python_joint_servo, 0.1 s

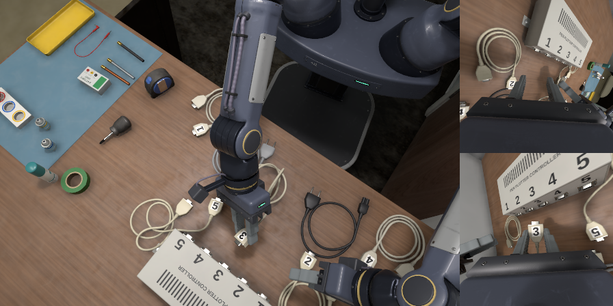R joints -17 51 -15 78 29 21 7, 681 -59 91, 53 36 -77, -27 -79 -56, 30. L joints 1 68 14 31 0 72 8, 714 77 117, 14 -55 -82, 6 -82 56, 43. Torso joints 448. Camera 762 -58 771, -31 -15 -94, -43 90 0
right.servo_j([-0.296, 0.896, -0.253, 1.360, 0.499, 0.367, 0.119])
right.gripper.move(0.030)
left.servo_j([0.016, 1.191, 0.251, 0.545, -0.003, 1.259, 0.138])
left.gripper.move(0.043)
torso.move(0.448)

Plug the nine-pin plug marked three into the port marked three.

right.servo_j([-0.507, 1.027, -0.540, 1.209, 0.353, 0.559, 0.307])
right.gripper.move(0.021)
left.servo_j([-0.021, 1.186, 0.143, 0.525, -0.120, 1.275, 0.123])
